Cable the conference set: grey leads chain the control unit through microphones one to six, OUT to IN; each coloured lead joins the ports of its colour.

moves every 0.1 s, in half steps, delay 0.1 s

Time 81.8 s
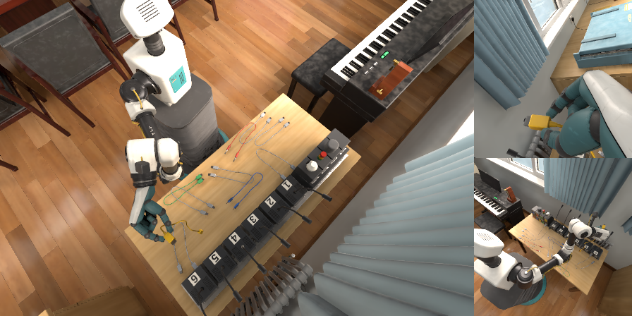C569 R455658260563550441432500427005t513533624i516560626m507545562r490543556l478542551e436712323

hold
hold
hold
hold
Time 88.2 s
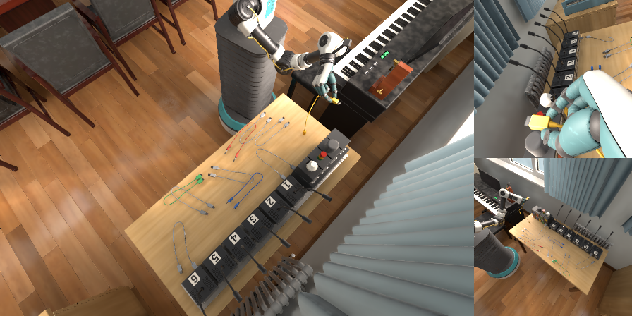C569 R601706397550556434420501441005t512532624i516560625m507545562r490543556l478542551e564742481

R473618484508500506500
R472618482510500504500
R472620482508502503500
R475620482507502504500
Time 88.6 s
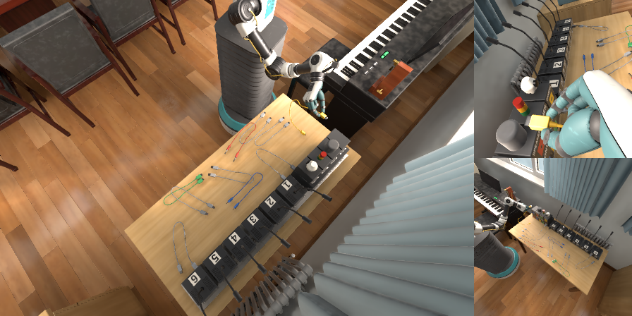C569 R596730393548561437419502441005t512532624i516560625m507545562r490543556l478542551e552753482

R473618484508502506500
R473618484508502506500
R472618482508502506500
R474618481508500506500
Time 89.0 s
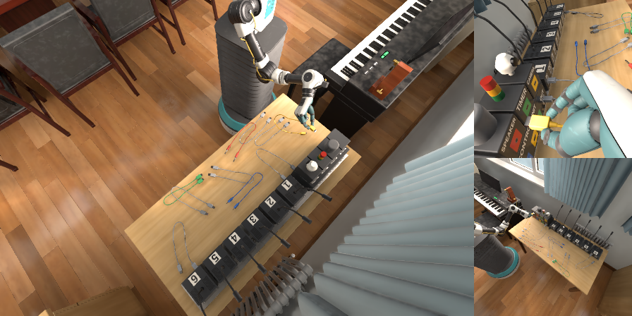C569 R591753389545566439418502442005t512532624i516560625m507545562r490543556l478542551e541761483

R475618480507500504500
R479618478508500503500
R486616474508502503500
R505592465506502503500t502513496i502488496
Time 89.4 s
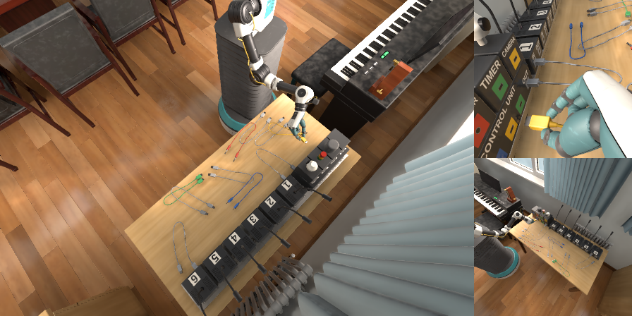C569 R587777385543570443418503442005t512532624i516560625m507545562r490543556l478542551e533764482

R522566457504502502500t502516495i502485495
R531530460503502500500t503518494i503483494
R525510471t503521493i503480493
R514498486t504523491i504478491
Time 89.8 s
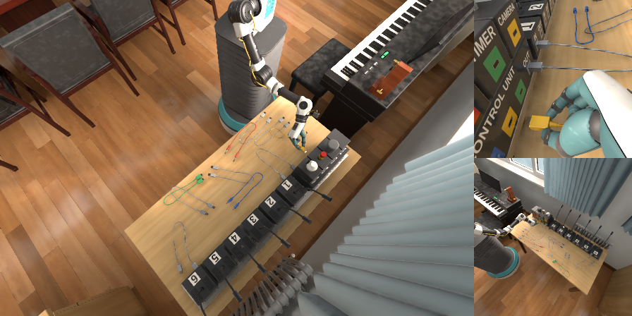C569 R591786377541572444417504444005t512533624i516560625m507545562r490543556l478542551e538759477

Rt503516495i502485495
Rt503511497i501489496
Rt504510497
hold
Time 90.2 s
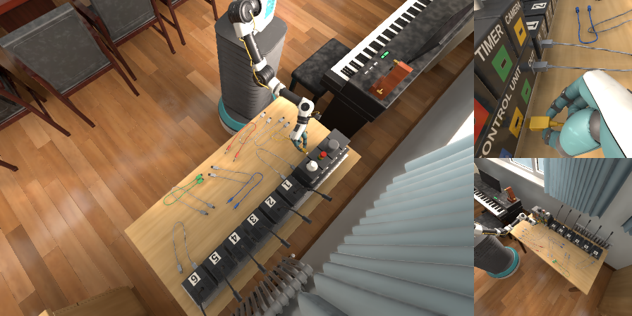C569 R592786376541572444417504444005t512533624i516561626m507545562r490543556l478542551e539759476

hold
hold
R500496500
hold
hold
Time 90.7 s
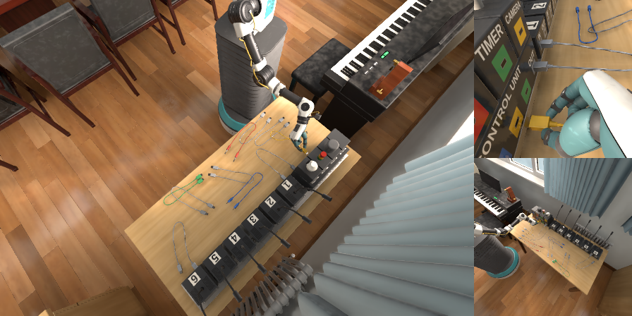C569 R592786376541572444417504444005t512533624i516560625m507545562r490543556l478542551e539758476

hold
R500496500501502499500
R503496497503502497500
R504494493506502494500
R506494492506502494500
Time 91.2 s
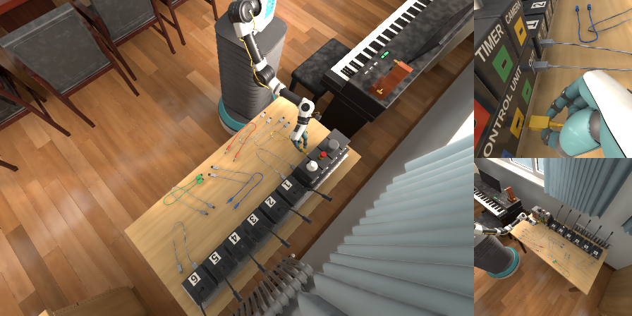C569 R593786376542572445417505445005t512533624i516560625m507545562r490543556l478542551e540758475

R507494493
R507496499
R508496503
R507496504501500499500
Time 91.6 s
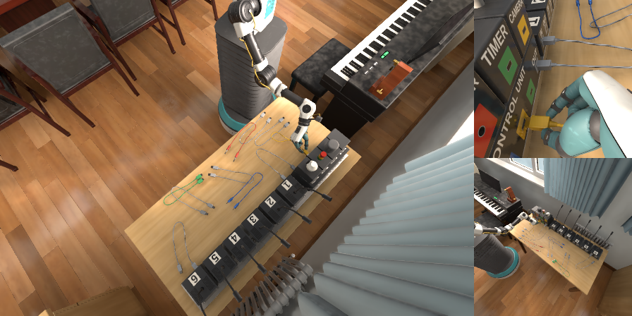C569 R594786374543572446417508445005t512533624i516560625m507545562r490543556l478542551e541756474

R507494502502498496500
R506494500503496494500
hold
Rt503513496i501488496
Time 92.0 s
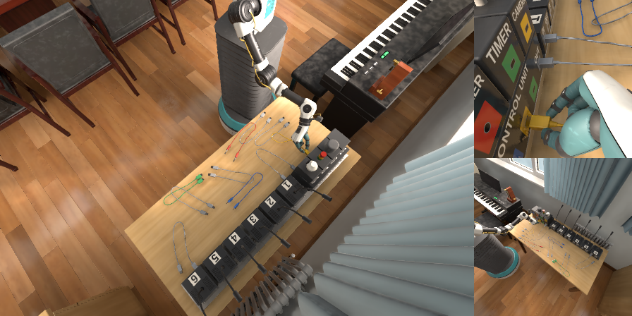C569 R595786374545572448418511444005t512533624i516560625m507545562r490543556l478542551e541756473

Rt504515495i502485495
Rt504518494i503482494
Rt504520493i504480492
Rt504522492i504477491
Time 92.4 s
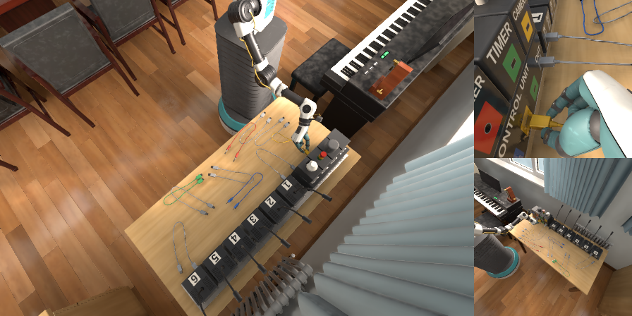C569 R595786374545572448418511444004t513534624i516561626m507545562r490543556l478542551e541756473

Rt504524491i503475489
hold
Rt509519493i496478490
R499496501499496501500t511511497i498486495
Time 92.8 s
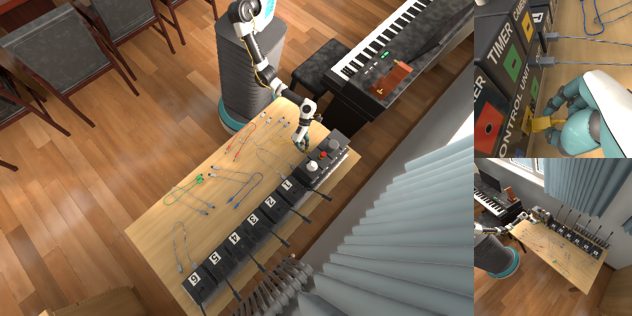C569 R596786374546572448418512444002t507536623i518560626m507545562r490543556l478542551e542756473

R493498498499488501500t512511497i501489496
R493496496500488500500t509512497
R493496496503492497500t503513496
R500494497503498494500t500512496
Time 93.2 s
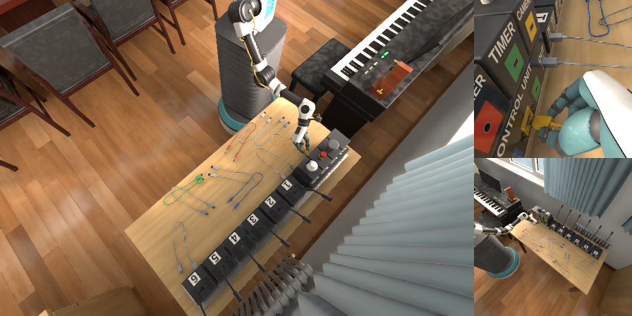C569 R595786374548572451421511439005t517533624i515561625m507545562r490543556l478542551e539757473

R503496497502502496500
R501496499501504499500
hold
hold
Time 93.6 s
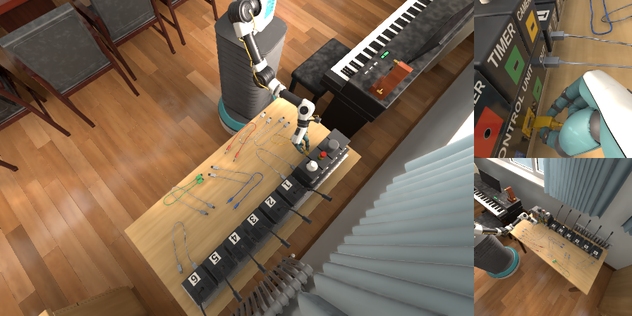C569 R595786373549572451421514441005t515533624i515561625m507545562r490543556l478542551e539756472

Ri502487496
R501496501
R500496503
R497496506499498501500
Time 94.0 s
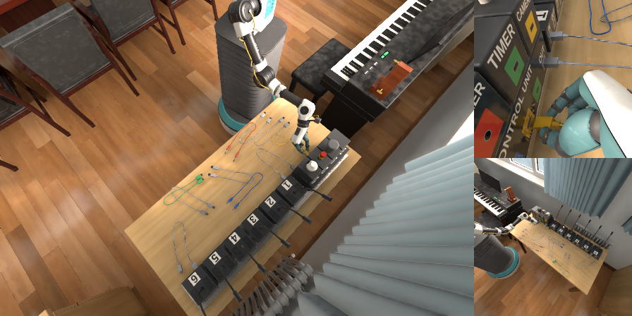C569 R595786373549572451421514441005t515533624i515561626m507545562r490543556l478542551e540756472

R493496507497496503500
R487496510496494504500
R484496512496492504500
R486496511496492504500
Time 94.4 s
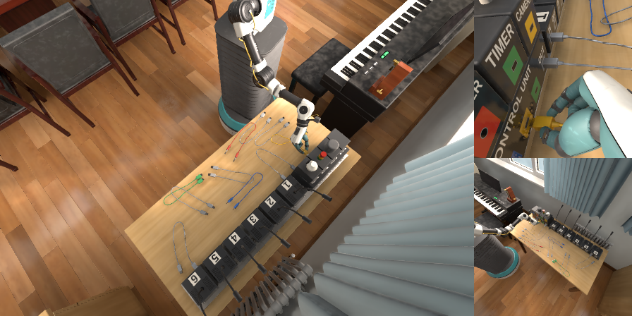C569 R593786374549572451422511438005t515533624i515561626m507545562r490543556l478542551e537758473

R490498507
hold
hold
hold
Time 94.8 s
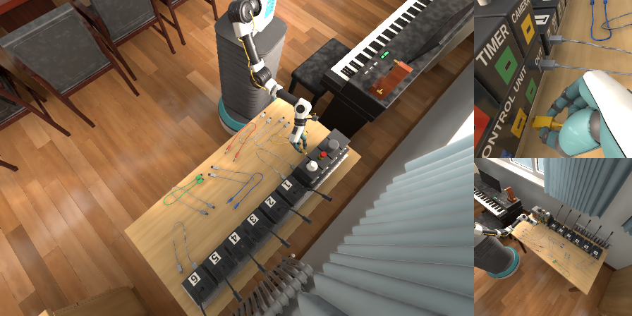C569 R592786374549572452424509436005t515533624i515561626m507545562r490543556l478542551e535759474

hold
hold
hold
hold
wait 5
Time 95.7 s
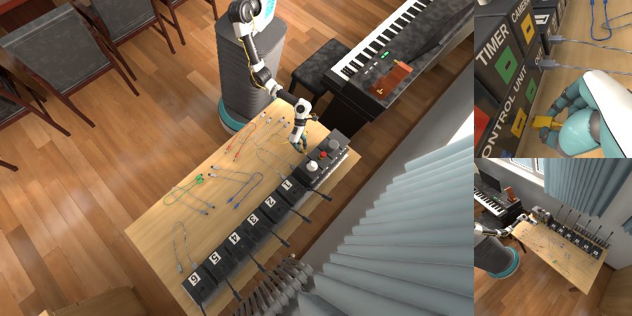C569 R592786374549572452424509436005t515533624i515561626m507545562r490543556l478542551e535759474

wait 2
R493496510
R485496519499498501500
R470498535496496504500
R459500544493494504500
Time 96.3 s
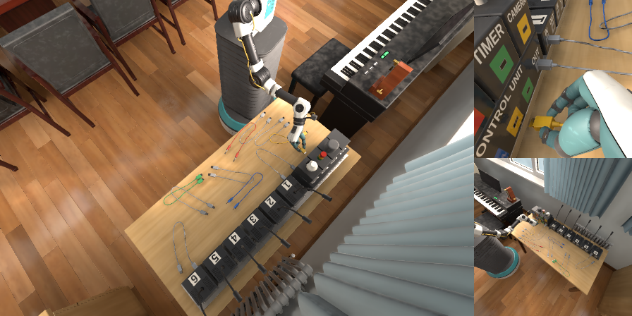C569 R589786377549572452424508435005t515533624i515561626m507545562r490543556l478542551e532762476

R455512548489492505500
R459524544487490507500
R474538531490492507500
R487540515
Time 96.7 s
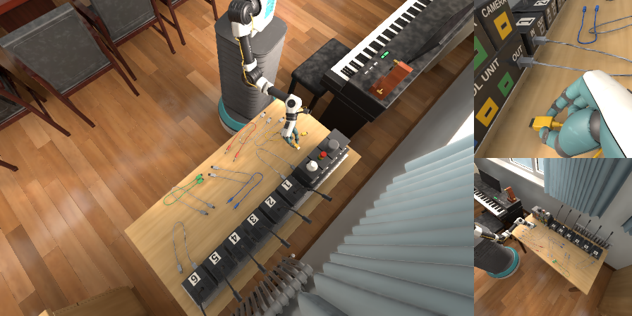C569 R582790385549571449428500431005t515533624i515561626m507545562r490543556l478542551e521768484

R497532506
R499520501
hold
R499502501
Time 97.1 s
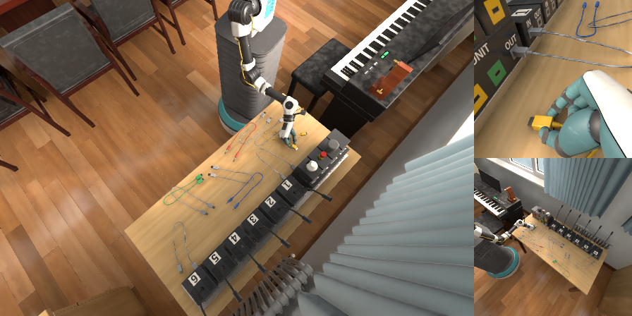C569 R581796385549571449428500430005t516533624i515561626m507545562r490543556l478542551e521768485

hold
R500498503
Rt499512497
Rt500510497i502489496
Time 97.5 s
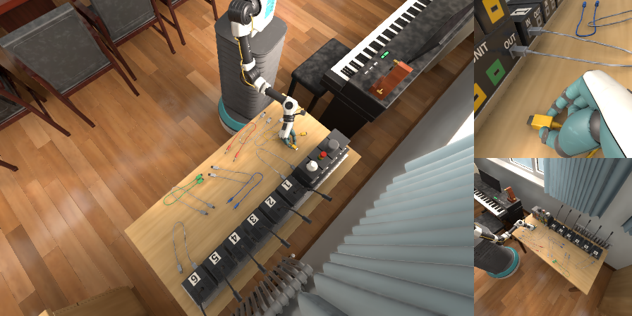C569 R581796385549571449428500430005t516533624i515561625m507545562r490543556l478542551e521768485

Rt500504499i501495499
Rt500499500i500501500
Rt500498500i499503500
R500496503t500496500i499505500
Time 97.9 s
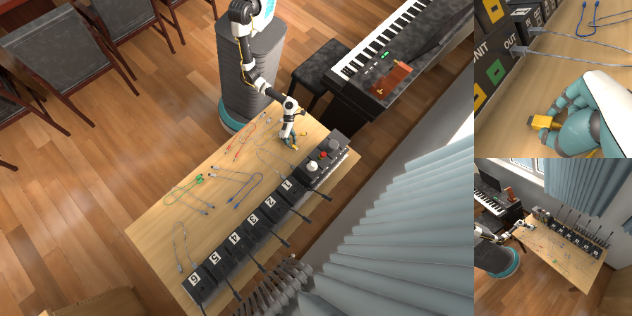C569 R581796385549571449428500430008t516531624i515562626m507545562r490543556l478542551e521768485

Rt500491500i500509500m500499504r500498504l501498502
Rt500491500i500510500r500499503l500499503
Rt500496500i500508499m500499508r500498506l500498506
Ri500501500m500499507r500499505l500499504
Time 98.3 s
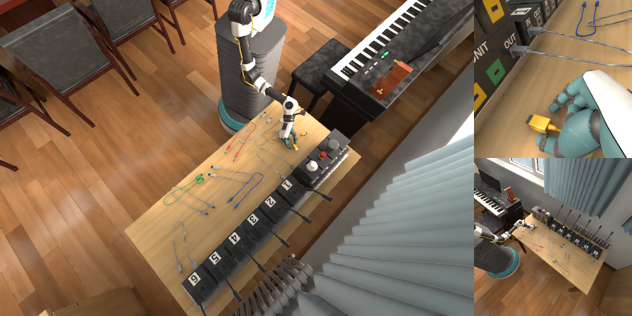C569 R581796385549571449428500430021t516523624i515573625m507544568r490541560l478540555e521768485

Rt499501500i500498500m500500506r500500504
Rr500500502l501500502
Rr500500502
R499494501m500500501l500500502
R497480503t499500500r500500502
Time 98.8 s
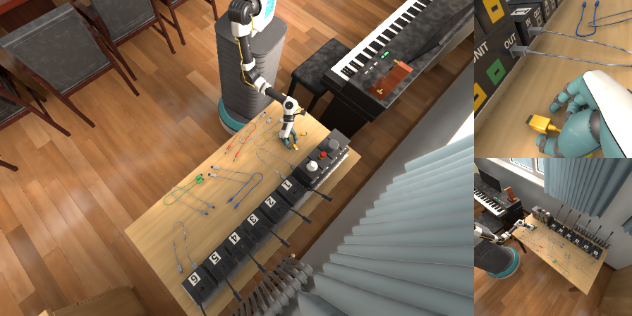C569 R581796385549571449428500430019t515523624i515571625m507544573r490541565l479539558e521768485

R496462507l500500501
R484442521
R468430536
R464438540
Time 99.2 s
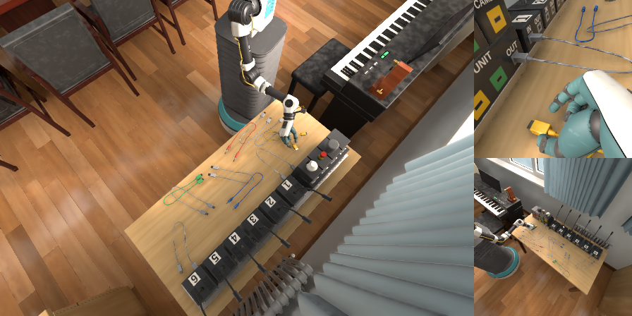C569 R579789387549571449428500430019t515523624i515571625m507543574r490541566l478539559e518769486

R472456532
R487476518
R494488508
hold
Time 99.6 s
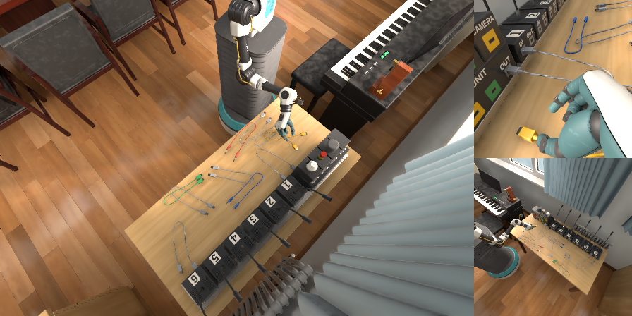C569 R575781392549571449428500430019t515523624i515571625m507543574r490541566l478539559e514770488

hold
hold
R503494503500504500500t500502500i500498500
R506492506500508500500t501510498i501491498m500500499r500500498l501500499
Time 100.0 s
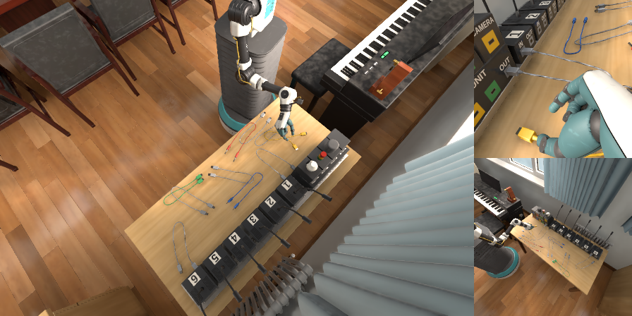C569 R574781392549571449428500431018t515524624i515571625m507543574r490541566l478539559e514770488

R510496510499514501500t500504499i500496499m499500500r500499500l501500500
R511504512497518500500t501511498i501490498m500500498r500500498l500500498
R508512509499514499500t500495501i499504501m500500501r500500501l500500501
R504516504
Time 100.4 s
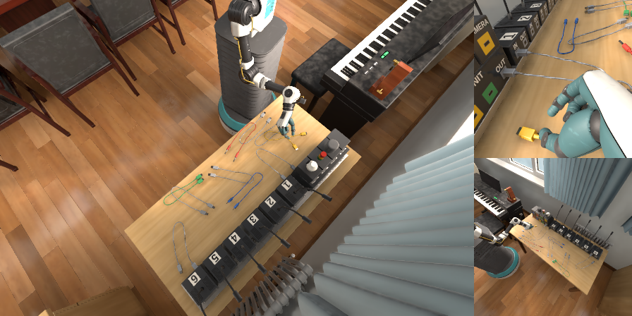C569 R576782394543570444421499438006t516532623i516563624m507543573r490540565l479539558e520770490

R500512503
R500504503500500500500
hold
hold
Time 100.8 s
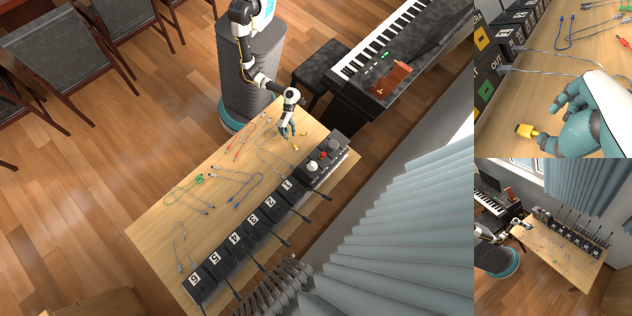C569 R576784394543571444421500439016t515525624i515569625m506543574r490540566l479539560e520770491

R507504493
R513514482
R521528469500498500500
R525536465
R522538471500498500500
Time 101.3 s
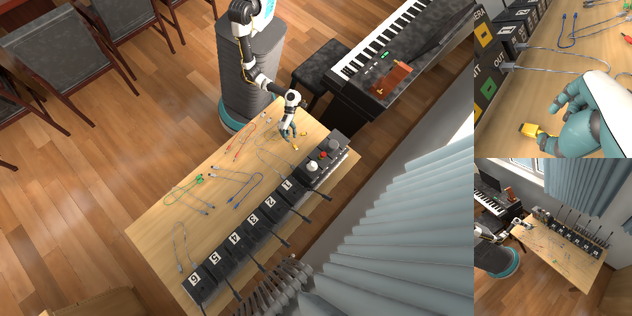C569 R579788390544571444421500438016t515525624i515569625m506543574r490540566l479539560e523768487

R516536482500498500500
R507526493
R501516499
R500506500
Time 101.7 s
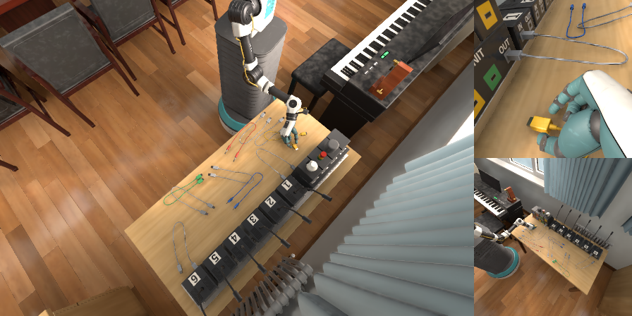C569 R582795386544571445422500437016t515525624i515569625m506543574r490540566l479539560e525767485

hold
hold
hold
Rt499505500i500497500
hold
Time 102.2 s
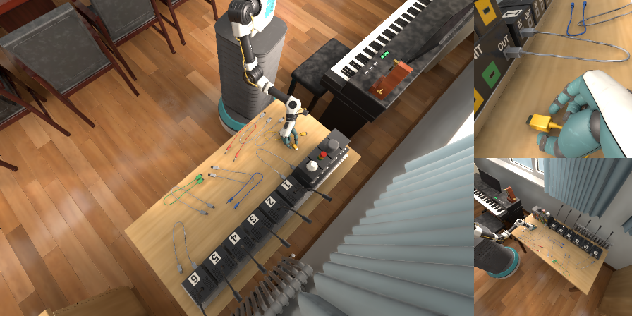C569 R582796386544571445422500437015t516526624i515568625m506543574r490540566l479539560e525767485

Ri500496500
Rt499504500i500496500
Rt499504500i500496500
Rt499504500i500496500
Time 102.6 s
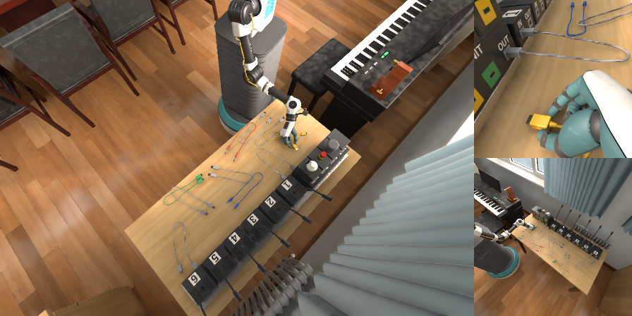C569 R582796386544571445422500437008t516530624i515563625m506543574r490540566l479539560e525767485

Rt499504500i500496500
Rt499500500i500499500
Rt500510497i502492497m500500499r500500499l500500499
Rt501519493i503483493m500500497r500500497l500500497
Rl501500497
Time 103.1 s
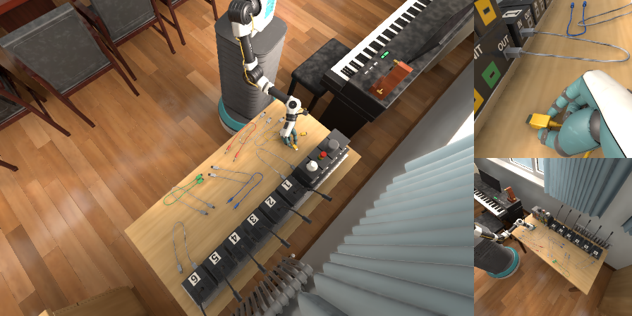C569 R582796386544571445422500437005t516532624i516561625m506544574r490540566l479539559e525767485

Rt500510497i501491498m500500497r500500497
R500488503i501491497m500500497r500500497l501501498
R500474503m500500497r500500497l501500498
R506452497t500510497m500500497r500500497l500500498
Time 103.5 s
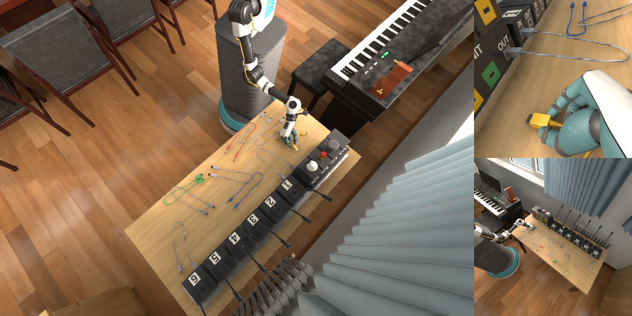C569 R582795386544571445422500437005t516533624i515561625m507544570r490540562l479540556e525767485

R513428488m500500497r500500497l500500498
R526434472500502500500
R542468457500504500500m500500497r500501497l500501498
R546502456
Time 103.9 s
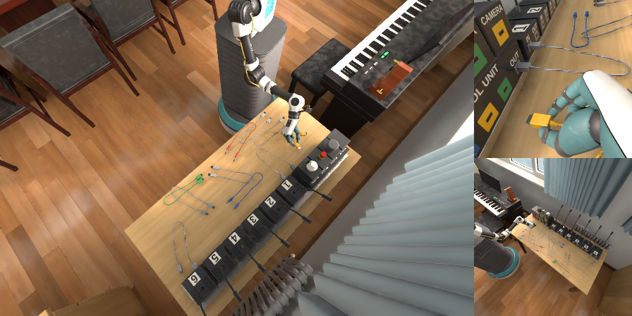C569 R585785382544571445422500438005t516533624i515561625m507544566r490540559l479540553e531764480

R538508467500504500500
R522500482t501512496i502487496m500501498r499501499l500501499
Rt501510497i502490497
R500496500r500501499l500501499
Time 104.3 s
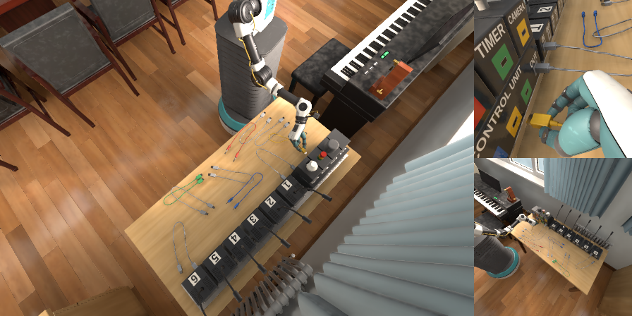C569 R592786376542571444420500440005t516533624i515561625m507545564r490542557l478541552e537760477

Rr500502499
Ri501490497
hold
R501496501
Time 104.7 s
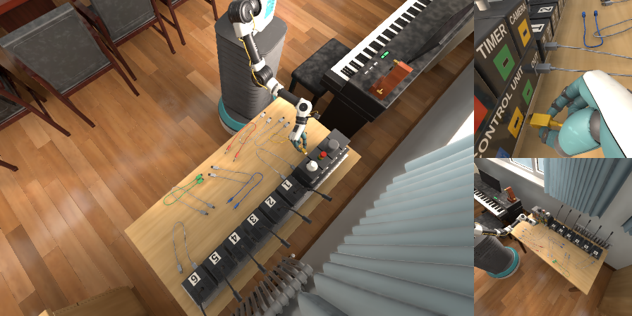C569 R591786376542571444420500440005t516533624i516561625m507545563r490543556l478542551e537760476

R506496500
R509496497500502500500
R513498493501504499500
R513498493
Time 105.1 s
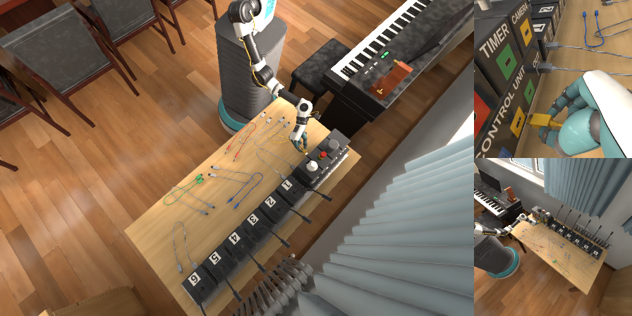C569 R593787375542571444420500440005t516533624i515561625m507545563r490543556l478542551e539758476

R513496496501502499500
R510496502
R508494503
R507496504
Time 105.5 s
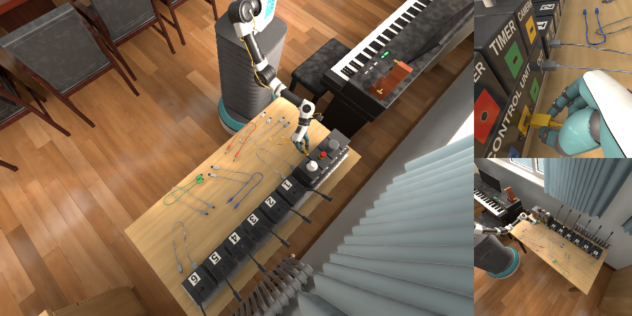C569 R595787374542571444419501441005t516533624i515561625m507545563r490543556l478542551e541757475

R508496500503498497500t501512496i502488496
R507496499504496496500t502515495i503485495
Rt503517494i503482493
Rt504518493i503479492
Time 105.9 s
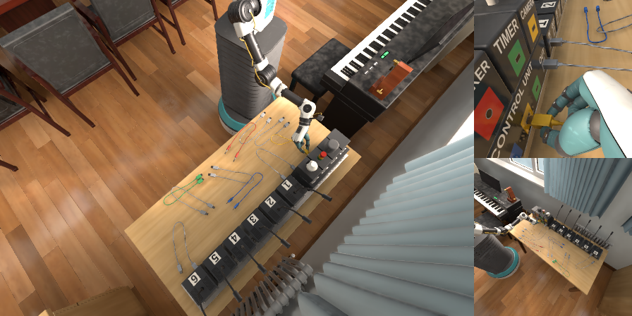C569 R596787374543572446420503440004t514534624i516562625m507545563r490543556l478542551e541756474

Rt505521492i504477491
Rt505522492i504476490
hold
R500496500500498500500t504523491
